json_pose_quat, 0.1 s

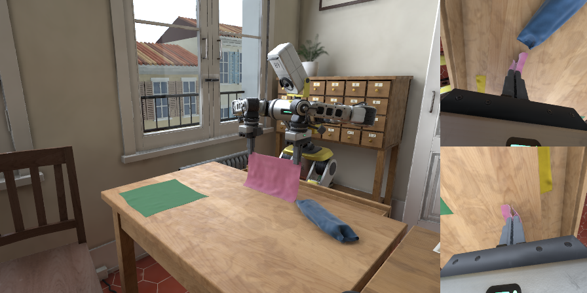R 508 69 891, 0 0 -100, -100 0 0, 2. L 506 306 895, 0 0 -100, 100 0 0, 2. Base. Camera 1414 860 1210, -65 -72 -24, -74 67 -1
{"right": {"position": [0.508, 0.069, 0.891], "rotation": [0.002, 0.706, -0.708, 0.001], "gripper": 0.002}, "left": {"position": [0.506, 0.306, 0.895], "rotation": [0.000, -0.705, -0.709, 0.002], "gripper": 0.002}, "base": [0.000, 0.000, 0.000]}

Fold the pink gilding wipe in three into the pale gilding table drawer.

{"right": {"position": [0.490, 0.079, 0.918], "rotation": [0.003, 0.705, -0.709, 0.000], "gripper": 0.004}, "left": {"position": [0.488, 0.315, 0.923], "rotation": [0.000, -0.709, -0.706, 0.001], "gripper": 0.000}}
